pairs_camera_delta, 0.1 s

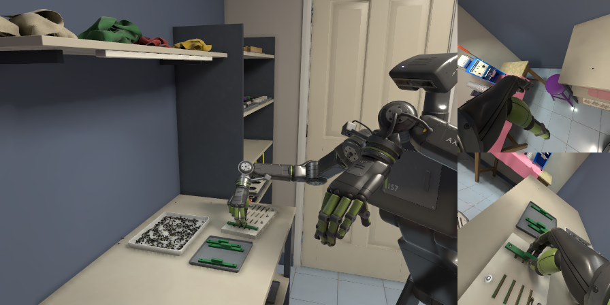R 57 284 1423, 5 99 15, -38 16 -91, 6, tips 15 36 124, 24 57 125, 5 56 125, -10 43 56, -22 42 51. L 221 143 664, 1 97 24, 88 -12 46, 96, tips 15 12 123, 21 -106 124, 4 -106 125, -13 -107 122, -28 -104 102. Base. Camera 662, -1 -97 -24

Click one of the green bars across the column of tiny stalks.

R: position x=+1 y=+8 z=+2 rotation rx=+0.0 ry=+0.0 rz=-0.2 grip=-6 thumb thumb_x=+2 thumb_y=+31 thumb_z=-14 index index_x=-3 index_y=-14 index_z=-6 middle middle_x=+0 middle_y=-12 middle_z=-7 ring ring_x=+0 ring_y=+0 ring_z=-1 little little_x=+0 little_y=+0 little_z=+0 | L: position x=+0 y=+0 z=+0 | base forward=+0 left=+0 turn_left=+0.0
